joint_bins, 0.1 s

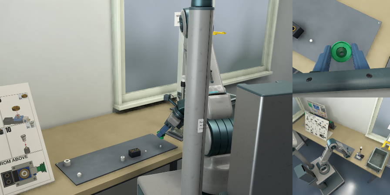R joints 2 29 -15 133 93 41 26, 505 5 70, 43 46 -78, 79 -62 7, 38. Torso joints 499. Base. Camera -665 463 610, 91 -30 -29, -31 -95 1

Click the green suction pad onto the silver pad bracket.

116 121 124 124 105 108 143 65 128 128 128 128
